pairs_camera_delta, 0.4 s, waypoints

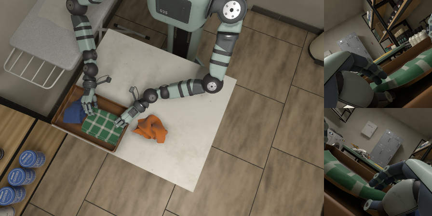R -327 18 1072, 16 84 51, -26 54 -80, 21, tips 13 23 104, 20 56 105, 5 56 105, -8 34 55. L -207 70 1056, -62 51 60, 38 -47 79, 21, tips 13 -23 105, 20 -56 105, 6 -56 105, -8 -34 55. Base. Camera 1065, -1 -27 -96

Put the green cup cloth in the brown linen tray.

R: position x=+38 y=-53 z=-62 rotation rx=+0.0 ry=-2.4 rz=-2.8 grip=+1 thumb thumb_x=+0 thumb_y=+0 thumb_z=+0 index index_x=+0 index_y=+0 index_z=+0 middle middle_x=+0 middle_y=+0 middle_z=+0 ring ring_x=+0 ring_y=+0 ring_z=+0 | L: position x=+35 y=-55 z=-65 rotation rx=-0.9 ry=+1.0 rz=+1.3 grip=-1 thumb thumb_x=+0 thumb_y=+0 thumb_z=+0 index index_x=+0 index_y=+0 index_z=+0 middle middle_x=+0 middle_y=-1 middle_z=+0 ring ring_x=+0 ring_y=+0 ring_z=+0 | base forward=+0 left=+0 turn_left=+0.0
